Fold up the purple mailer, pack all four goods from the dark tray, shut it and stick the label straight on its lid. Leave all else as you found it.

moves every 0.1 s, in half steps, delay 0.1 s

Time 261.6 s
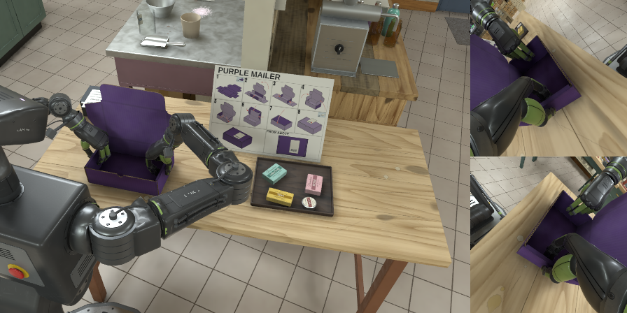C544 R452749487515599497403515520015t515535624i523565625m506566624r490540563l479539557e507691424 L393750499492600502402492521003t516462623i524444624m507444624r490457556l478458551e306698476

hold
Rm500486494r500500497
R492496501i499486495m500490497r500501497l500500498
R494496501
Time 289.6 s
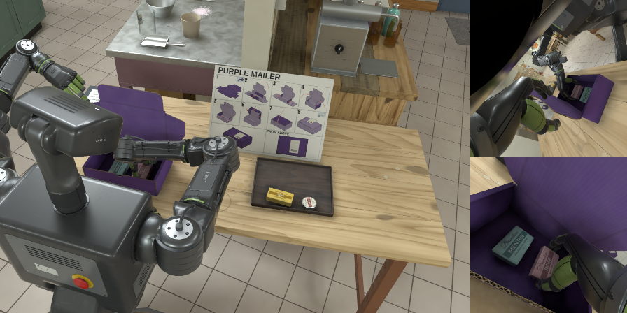C544 R433755493500600500519500598068t515504625i523588625m506588625r490542556l478542551e500690446 L382707523555583500439541568055t515488624i524418625m507418625r490460567l479461559e337689471

hold
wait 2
R504498496
hold
hold
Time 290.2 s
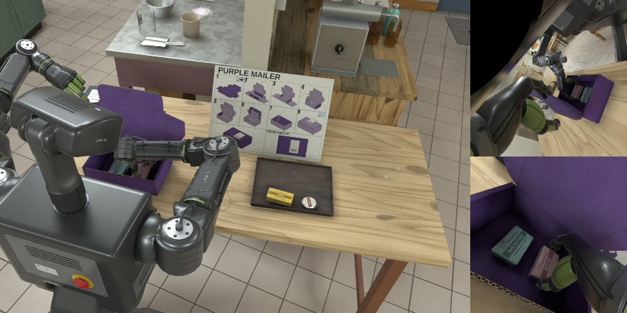C544 R433755493500600500519500598068t515504625i523588625m506588625r490542556l478542551e500690446 L382707523555583500439541568055t515488624i524418625m507418625r490460567l479461559e337689471

hold
Rt501523499i500489500m500488499
Rt500499500i500499500m500499500
Rt500498500i500502500m500502500
Rt500497500i500504500m500504500
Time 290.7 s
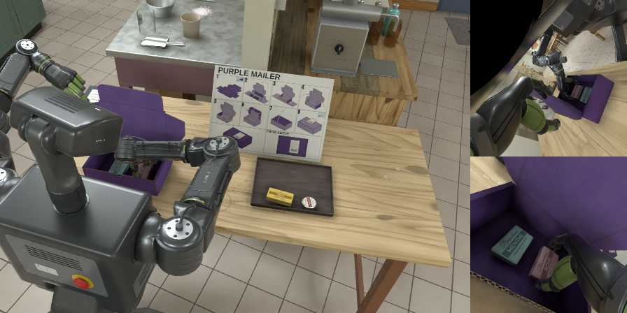C544 R433755493500600500519500598072t515501625i523589625m506589625r490542556l478542551e500690446 L382707523555583500439541568055t515488624i524418625m507418625r490460567l479461559e337689471

R502496498t500492500i500511500m500512500r500499502l500499501
Rt500484498i500516499m500518500r501497503l501498505
Rt500488498m500514500r500499506l500499503
Rm500507500r500499504l501499506
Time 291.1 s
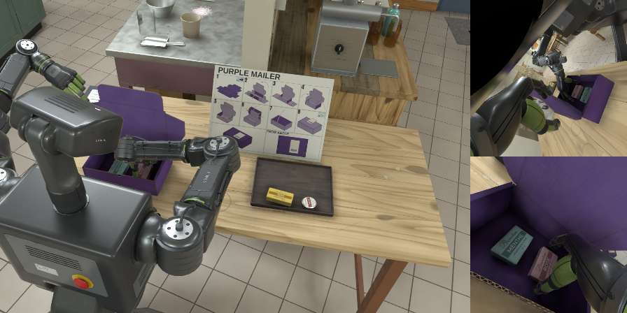C544 R433755493500600500519500598096t515488623i523605625m506606626r490540559l478540555e500690446 L382707523555583500439541568055t515488624i524418625m507418625r490460567l479461559e337689471

Rr500500503l501499504
Rt500501500r500500502
Rr500500502l500500502
Rt500501500r500500502l500500501
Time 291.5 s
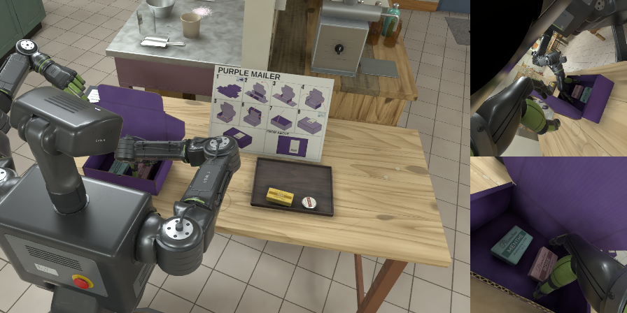C544 R433755493500600500519500598096t515487623i523606624m506607626r490540563l479539558e500690446 L382707523555583500439541568055t515488624i524418625m507418625r490460567l479461559e337689471

R502486498r500500502l500500501
R502464498r500500502
R508434495500498500500
R517404494500494500500
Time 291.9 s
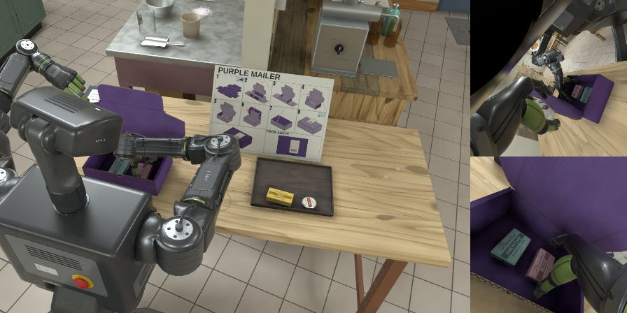C544 R433747493500600500519500598096t515488623i523606624m506607626r490540566l479539559e501686446 L382707523555583500439541568055t515488624i524418625m507418625r490460567l479461559e337689471

R543400485500482500500e558440480 Le504500502
R578420474500464500500e602450455
R611448462498448500500e639470423
R636468455498438500500e653490391
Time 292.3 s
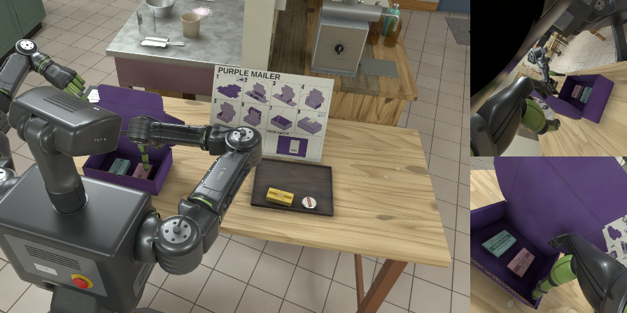C544 R448730488500600500494500600096t515488623i523606624m506607626r490540566l479539559e522676437 L382707523556583500439541568055t515488624i524418625m507418625r490460567l479461559e337689471

R644484457498436500500e638500375
R643496463498442500500e615504369
R638504469498448500500
R636510475500452500500
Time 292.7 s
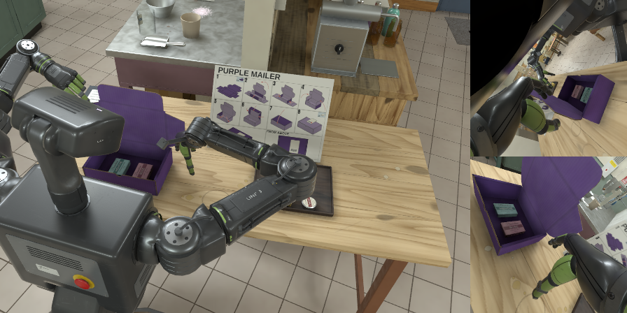C544 R479729481500600500453500588096t515488623i523606624m506607626r490540566l479539559e548677410 L383707523555583500439541568055t515488624i524418625m507418625r490460567l479461559e337689471

R640516477500454500500
R641520479500456500500
R643520479498456500500
R644520477498454500500
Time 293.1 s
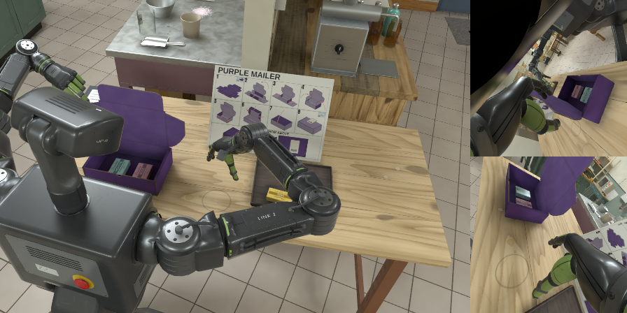C544 R509733477500600500427500568096t515488623i523606624m506607626r490540566l479539559e555682393 L383707523555583500439541568055t515488624i524418625m507418625r490460567l479461559e338689471

R646518476500452500500
R644518477500454498500e499510506
R635518480500456498500e491506529
R605512485500464498500e490504537
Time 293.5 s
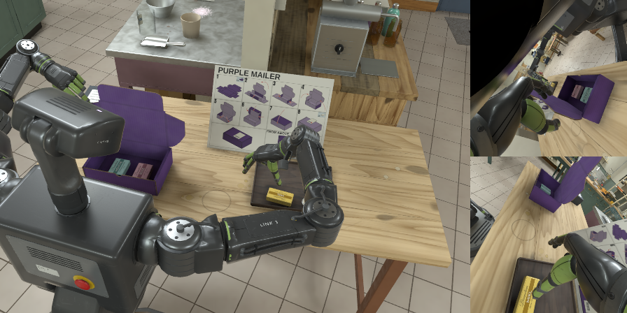C544 R540737472500600500409500541096t515488623i523606624m506607626r490540566l479539559e555686392 L383707523555583500439541567055t515488624i524418625m507418625r490460567l479461559e338689471

R569508489500476498500
R533504492498486498500
R508494497
hold
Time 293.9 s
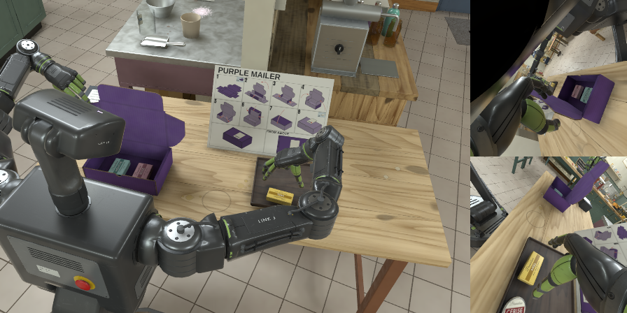C544 R550738471499600500405499530096t515488623i523606624m506607626r490540566l479539559e554686397 L383707523555583500439541568055t515488624i524418625m507418625r490460567l479461559e338689471

hold
hold
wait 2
R498498500
hold
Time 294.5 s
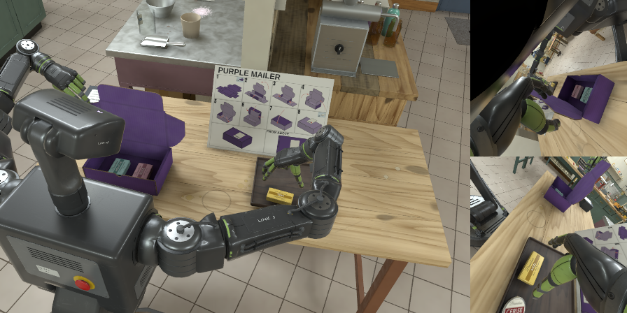C544 R550738471500600500405500530096t515488623i523606624m506607626r490540566l479539559e554686397 L383707523555583500439541568055t515488624i524418625m507418625r490460567l479461559e338689471

hold
hold
R497520490500502500500
R497542486
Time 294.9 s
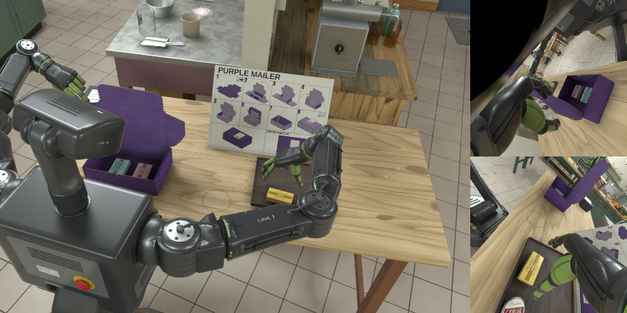C544 R549740471500600500405500530096t515488623i523606624m506607626r490540566l479539559e554687396 L383707523555583500439541568055t515488624i524418625m507418625r490460567l479461559e338689471

R499552488
R499550494
R498542498 L500498498
R498532500
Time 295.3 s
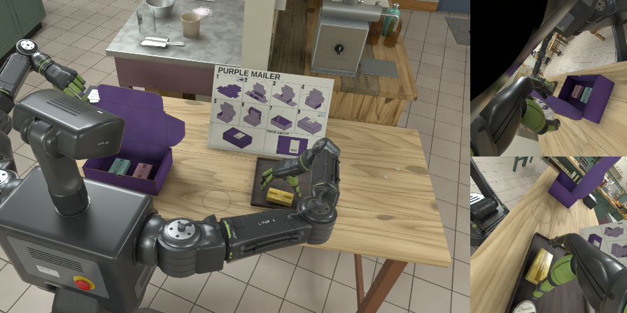C544 R549751470500600500405500531096t515488623i523606624m506607626r490540566l479539559e554691396 L383707523555583500439541568055t515488624i524418625m507418625r490460567l479461559e338689471

R500516498
R500504498
hold
hold
R498502498t500508502i500492502m500495500
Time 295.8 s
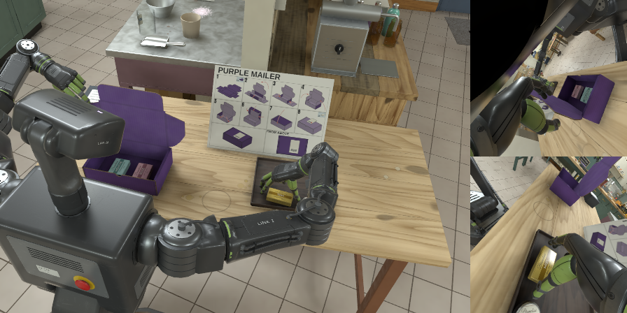C544 R549753470500600500405500531096t515488623i523606624m506607626r490540566l479539559e554692396 L383707523555583500439541568055t515488624i524418625m507418625r490460567l479461559e338689471

R498506498i500492502
R500504498i500493501
R500500498i500496500m500496500
Rm500496500
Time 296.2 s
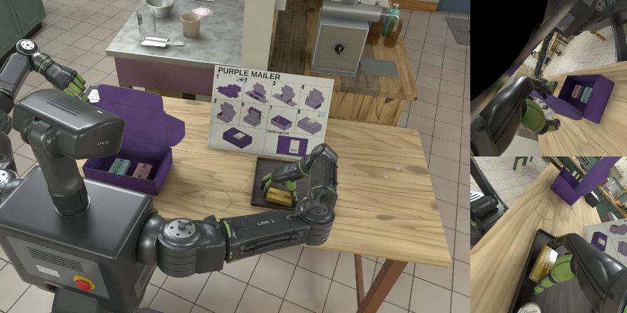C544 R549754470500600500405500531089t515495625i523597626m506602626r490540566l479539559e554693396 L383707523555583500439541568055t515488624i524418625m507418625r490460567l479461559e338689471

Rt500501500i501497500m500496500
Rt500496500i501497500m500496500
R500498498i500501500m500496500
Rm500496500
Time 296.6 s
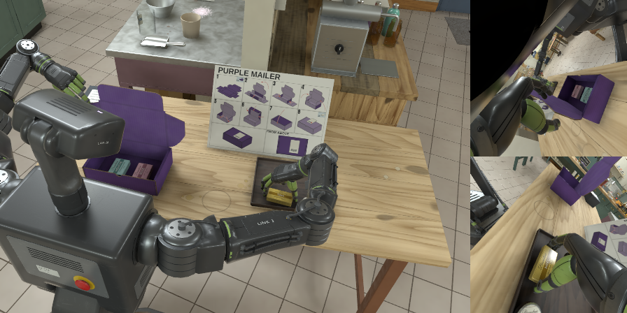C544 R549755470500600500405500531087t515493624i524595626m506596626r490540566l479539559e554693396 L383707523555583500439541568055t515488624i524418625m507418625r490460567l479461559e338689471

Rm500496500
Ri500501500m500495500
Ri500501500
Rm500495500
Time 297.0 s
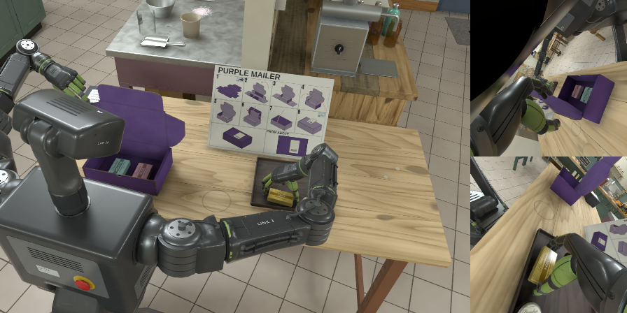C544 R549755470500600500405500531087t515492624i524598626m506591626r490540566l479539559e554693396 L383707523555583500439541568055t515488624i524418625m507418625r490460567l479461559e338689471

Ri500501500m500495500
Rt500502501m500500499
Rt500517503i500493501m500494499r500501499l500500499
Rt501536503i499484502m500487498r500500497l500500497
Rt502548499i499478501m500478496l501500497
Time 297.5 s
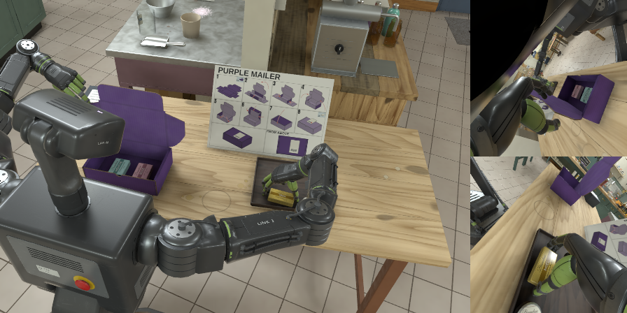C544 R549755470500600500405500531082t515495625i524595626m506591625r490540565l478539559e554693396 L383707523555583500439541568055t515488624i524418625m507418625r490460567l479461559e338689471

Rt501543498i499482500m500475495r500500497
Rm500474495r500500497l501501498
R500486498l501501498
R500472498r500500497l500500498
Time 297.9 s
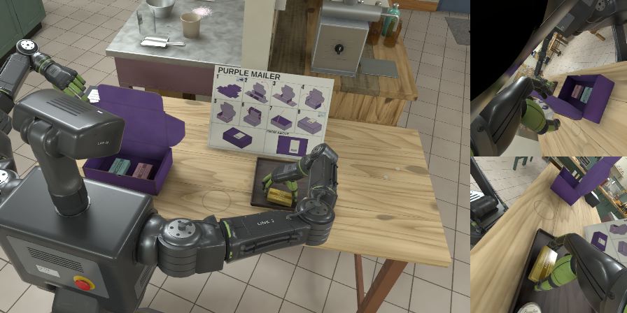C544 R549754470500600500405500531077t515499626i524592627m506591625r490540561l479540556e554693396 L383707523555583500439541568055t515488624i524418625m507418625r490460567l479461559e338689471

R500458498r500500497l500500498
R498454498e502478496
R498468498r500501498l500501498
R500486498
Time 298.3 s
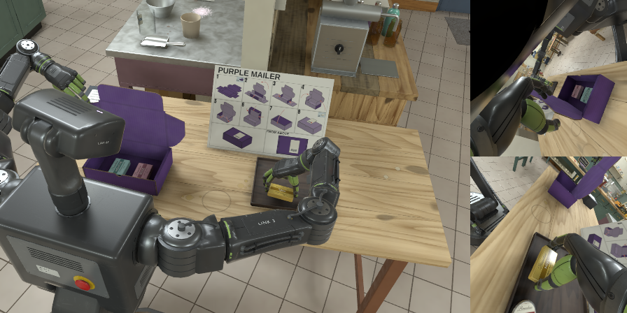C544 R549746470500600500405500531077t515499626i524592627m506591625r490540559l479540553e554689395 L383707523555583500439541568055t515488624i524418625m507418625r490460567l479461559e338689471

hold
Rr499501499l500501499
R498496498
R492486501500504500500
